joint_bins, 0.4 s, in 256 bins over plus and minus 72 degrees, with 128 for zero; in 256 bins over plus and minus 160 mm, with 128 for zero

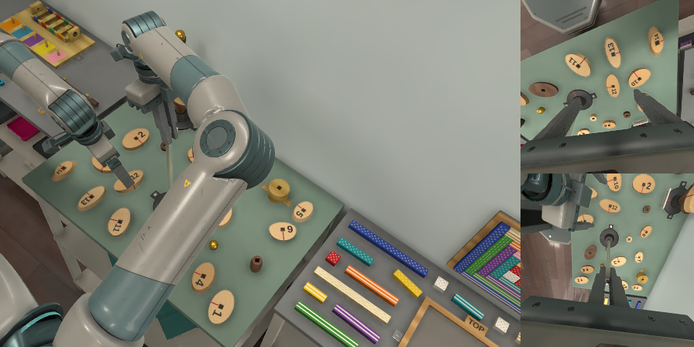R joints 124 6 -108 87 -58 92 -18, 560 6 316, 0 -21 -98, 100 1 0, 9. L joints 89 40 -86 135 -104 91 -97, 495 139 138, 26 -5 -96, 20 98 0, 118. Torso joints 660. Base. Camera 51 -503 1199, 52 27 -81, 60 -79 13

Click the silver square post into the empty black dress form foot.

127 128 127 130 127 126 129 0 128 128 128 128 128 128 128 235 128 128 128 128
